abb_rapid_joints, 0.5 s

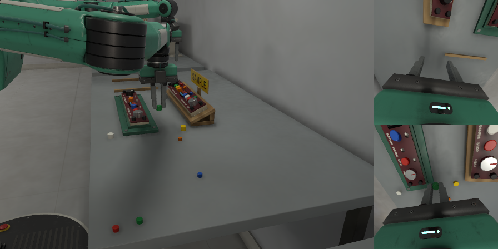R joints 83 36 -91 107 -97 87 -18, 545 -126 880, 0 -1 -100, 100 0 0, 17. L joints 86 45 -83 83 86 -93 -56, 677 310 944, 0 1 -100, -100 7 0, 60. Torso joints 593. Base. Camera 374 -1029 1179, 26 89 -37, 96 -28 0
T_ROB_R: MoveAbsJ [83.2,35.9,-90.9,107.0,-96.9,87.1,-18.5], vmax, fine, tool0;
T_ROB_R: g_MoveTo 16.7;
T_ROB_L: MoveAbsJ [85.9,44.9,-83.3,82.8,86.2,-93.3,-56.2], vmax, fine, tool0;
T_ROB_L: g_MoveTo 59.7;
Set_torso [592.9];
Set_base [0.0,0.0,0.0];

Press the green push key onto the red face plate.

T_ROB_R: MoveAbsJ [82.6,19.9,-90.5,103.6,-97.7,88.7,-6.0], vmax, fine, tool0;
T_ROB_R: g_MoveTo 7.7;
